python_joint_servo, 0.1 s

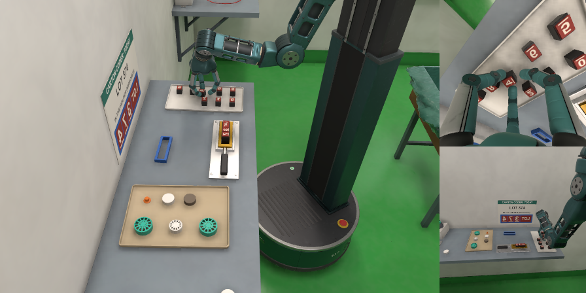R joints 28 12 93 -39 -93 -110, 388 -239 31, -1 0 -100, 24 97 0, 30, tips 0 -23 152, 20 12 153, -20 12 152. Torso joints 761. Base. Camera 886 803 857, -34 -63 -70, -88 48 0
arm.servo_j([0.480, 0.211, 1.617, -0.680, -1.620, -1.921])
arm.gripper.move(0.030)
arm.move_thumb(0.000, -0.023, 0.152)
arm.move_index(0.020, 0.012, 0.153)
arm.move_middle(-0.020, 0.012, 0.152)
torso.move(0.761)
base.move(0.000, 0.000, 0.000)

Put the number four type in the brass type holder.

arm.servo_j([0.480, 0.209, 1.598, -0.679, -1.603, -1.906])
arm.move_thumb(0.000, -0.023, 0.153)
arm.move_middle(-0.020, 0.011, 0.152)
